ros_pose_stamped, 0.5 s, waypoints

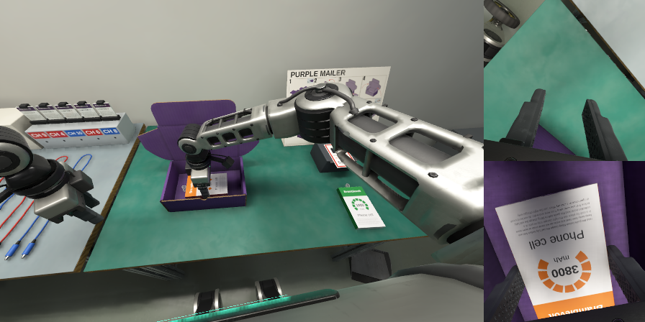R 434 60 36, 0 0 -100, -100 6 0, 84. L 332 315 142, 0 1 -100, 87 50 0, 40. Base. Head -9 50. Camera 116 -12 520, 64 -10 -76, -15 -99 0
right_pose: {position: {x: 0.4337, y: 0.0596, z: 0.0361}, orientation: {x: 0.685, y: -0.728, z: 0.002, w: 0.001}}
right_gripper: {position: 0.0837}
left_pose: {position: {x: 0.3317, y: 0.3153, z: 0.1417}, orientation: {x: -0.501, y: -0.866, z: -0.003, w: 0.002}}
left_gripper: {position: 0.0403}
base: {forward: 0.0000, left: 0.0000, turn_left: 0.000}
head: {pan: -0.155, tilt: 0.871}

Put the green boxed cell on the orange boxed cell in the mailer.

right_pose: {position: {x: 0.4323, y: 0.0598, z: 0.0526}, orientation: {x: 0.685, y: -0.728, z: 0.002, w: 0.001}}
right_gripper: {position: 0.0967}
left_pose: {position: {x: 0.3318, y: 0.3155, z: 0.1417}, orientation: {x: -0.501, y: -0.866, z: -0.003, w: 0.002}}
